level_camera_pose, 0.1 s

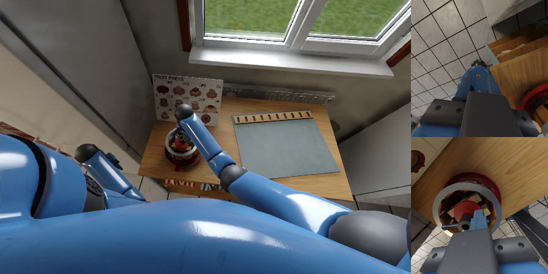R -88 743 391, -1 100 1, 82 1 -57, 0. L -451 785 231, 0 100 -1, 67 1 74, 36. Base. Camera 910, 0 88 47, 100 0 0
R478686348499600501582501443000 L387696308500600499567501574036 B500500500

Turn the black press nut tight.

R472686340500600501585500448000
